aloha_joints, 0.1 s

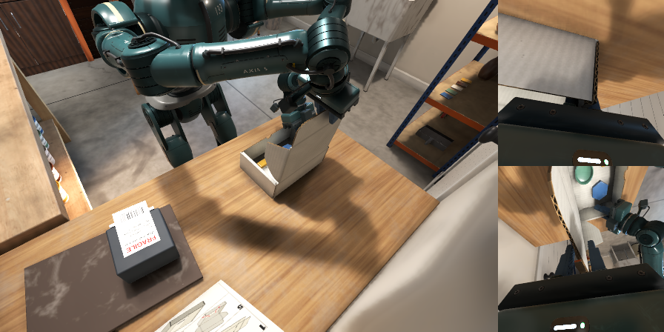R joints 105 10 -86 51 120 -85 -44, 573 17 263, -2 49 -87, -100 3 5, 26. L joints 106 33 -127 118 -130 59 -80, 487 129 28, 55 -2 -83, 4 100 0, 9. Torso joints 374. Base. Camera 761 -424 610, -43 45 -78, 67 74 5
[1.856, 0.579, -2.211, 2.063, -2.265, 1.025, -1.404, 0.08, 1.826, 0.177, -1.504, 0.882, 2.095, -1.480, -0.763, 0.24, 0.374, 0.000, 0.000, 0.000]

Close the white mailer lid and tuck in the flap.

[1.847, 0.578, -2.214, 2.061, -2.277, 1.023, -1.397, 0.00, 1.813, 0.172, -1.504, 0.888, 2.087, -1.465, -0.759, 0.24, 0.374, 0.000, 0.000, 0.000]
